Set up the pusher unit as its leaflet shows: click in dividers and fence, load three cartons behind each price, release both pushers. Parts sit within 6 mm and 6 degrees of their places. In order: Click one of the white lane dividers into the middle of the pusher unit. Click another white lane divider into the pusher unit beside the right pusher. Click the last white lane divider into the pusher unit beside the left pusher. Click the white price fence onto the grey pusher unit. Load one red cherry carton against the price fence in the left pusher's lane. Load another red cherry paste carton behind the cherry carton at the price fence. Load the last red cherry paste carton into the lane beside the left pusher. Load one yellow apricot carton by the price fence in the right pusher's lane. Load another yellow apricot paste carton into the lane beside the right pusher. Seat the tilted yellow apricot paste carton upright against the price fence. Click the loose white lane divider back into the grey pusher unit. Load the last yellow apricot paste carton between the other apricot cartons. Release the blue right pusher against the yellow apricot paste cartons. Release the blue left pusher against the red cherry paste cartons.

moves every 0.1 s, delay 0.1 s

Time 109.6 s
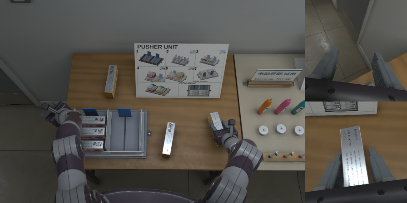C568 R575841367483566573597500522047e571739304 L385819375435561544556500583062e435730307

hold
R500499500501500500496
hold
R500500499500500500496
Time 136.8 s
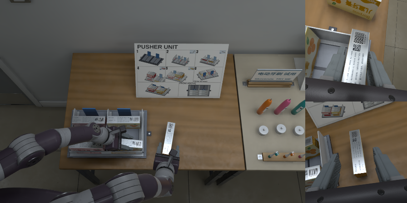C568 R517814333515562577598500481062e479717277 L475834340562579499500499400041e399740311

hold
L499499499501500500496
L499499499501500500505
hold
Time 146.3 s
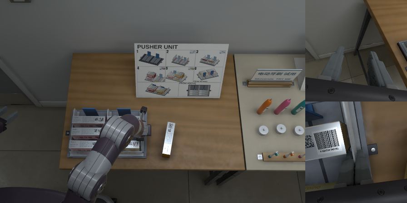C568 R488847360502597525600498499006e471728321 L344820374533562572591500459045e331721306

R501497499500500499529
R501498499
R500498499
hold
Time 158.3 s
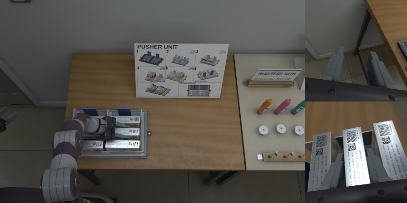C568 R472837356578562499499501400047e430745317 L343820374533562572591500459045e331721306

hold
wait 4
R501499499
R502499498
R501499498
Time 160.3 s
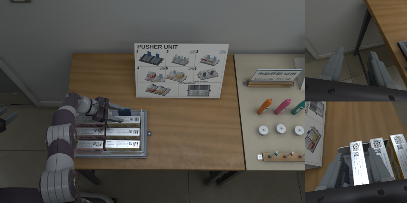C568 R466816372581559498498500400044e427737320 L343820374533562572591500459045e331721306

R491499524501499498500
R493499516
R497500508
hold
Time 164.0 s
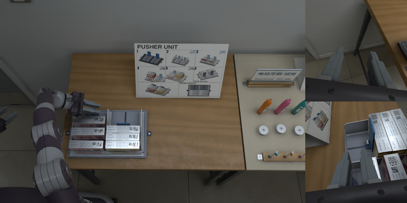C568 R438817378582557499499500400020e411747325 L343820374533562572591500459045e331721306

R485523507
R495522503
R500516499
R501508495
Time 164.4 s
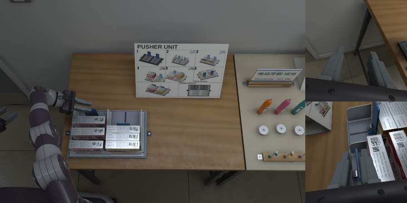C568 R429825382582557498498500400020e406759328 L343820374533562572591500459045e331721306

R501502492
R501499489500500500500
R501499486
R501499481
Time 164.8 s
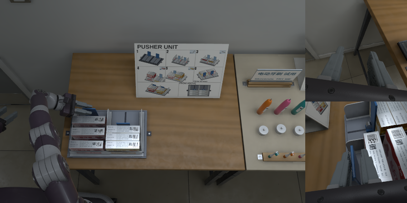C568 R429828379582557499499500400020e406759326 L343820374533562572591500459045e331721306

R501499478
R501499477e500491488 Le500500499
R501499478
R501498481
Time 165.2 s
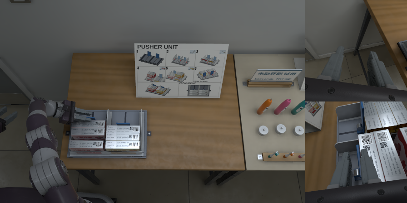C568 R429828371582557500499500400020e405753322 L343820374533562572591499458045e331721306

R501499485
R500499491
hold
R501499499
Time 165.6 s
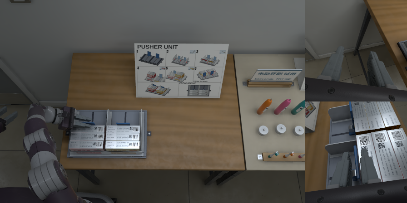C568 R429828365582557499499500400020e405750318 L343820374533562572591499458045e331721306

hold
hold
hold
R500491499500500500540
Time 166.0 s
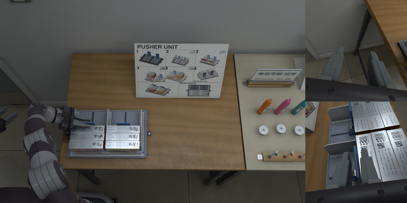C568 R429828365582557499499500400020e405750319 L343820374533562572591500459045e331721306

R500481499500500500540
R501472499500500500540
R501464499500500500534
R499457498
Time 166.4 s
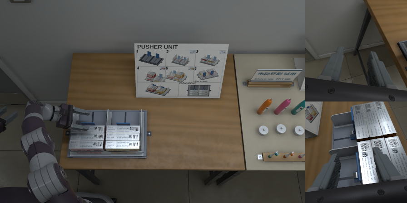C568 R429818365582557499499500400077e406744317 L343820374533562572591499458045e331721306

R497454496
R491458491
R485465485
R479479479
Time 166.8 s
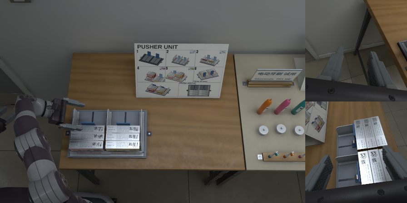C568 R426800362582558500499500400094e407731312 L343820374533562572591500458045e331721306

R477492477500501499500
R481499480
R487500486
R493500492
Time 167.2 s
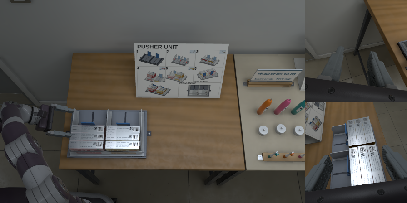C568 R417796353582557500499500400094e403727307 L343820374533562572591500459045e331721306

hold
hold
hold
hold
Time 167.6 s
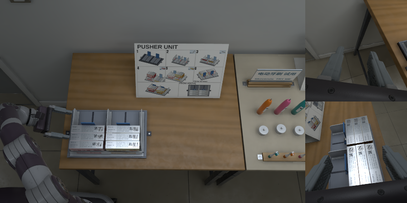C568 R416797352582557499499500400094e402727306 L343820374533562572591500459045e331721306

hold
R501499499
hold
hold
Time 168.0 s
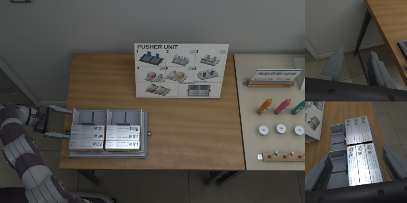C568 R416797352582557499499500400094e402727306 L343820374533562572591500459045e331721306

hold
hold
hold
hold
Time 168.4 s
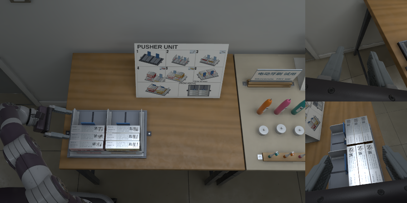C568 R416797352582557499499500400094e402727306 L343820374533562572591500459045e331721306

done
